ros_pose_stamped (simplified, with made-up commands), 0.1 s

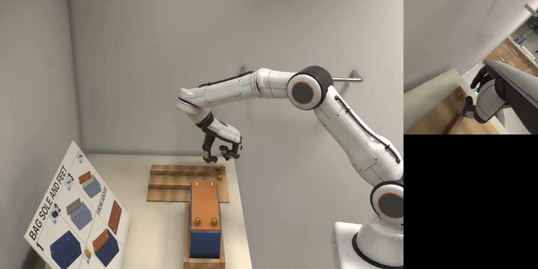R 554 -373 42, 0 0 -100, -87 -50 0, 13, tips 25 42 155, 25 91 156, 9 62 105, -14 57 94, -30 55 84. Base. Camera 431 1058 862, 12 -89 -45, -99 -16 4
pose: {position: {x: 0.5544, y: -0.3728, z: 0.0418}, orientation: {x: 0.865, y: -0.501, z: 0.001, w: 0.002}}
gripper: {position: 0.0134}
thumb: {thumb_x: 0.0248, thumb_y: 0.0418, thumb_z: 0.1549}
index: {index_x: 0.0246, index_y: 0.0911, index_z: 0.1564}
middle: {middle_x: 0.0092, middle_y: 0.0618, middle_z: 0.1050}
ring: {ring_x: -0.0142, ring_y: 0.0568, ring_z: 0.0939}
little: {little_x: -0.0301, little_y: 0.0552, little_z: 0.0843}
base: {forward: 0.0000, left: 0.0000, turn_left: 0.000}

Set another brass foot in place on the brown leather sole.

pose: {position: {x: 0.5549, y: -0.3727, z: 0.0287}, orientation: {x: 0.865, y: -0.501, z: 0.004, w: 0.004}}
gripper: {position: 0.0129}
thumb: {thumb_x: 0.0248, thumb_y: 0.0419, thumb_z: 0.1549}
index: {index_x: 0.0247, index_y: 0.0907, index_z: 0.1564}
middle: {middle_x: 0.0092, middle_y: 0.0620, middle_z: 0.1053}
ring: {ring_x: -0.0143, ring_y: 0.0568, ring_z: 0.0941}
little: {little_x: -0.0296, little_y: 0.0552, little_z: 0.0842}
base: {forward: -0.0002, left: 0.0000, turn_left: 0.000}
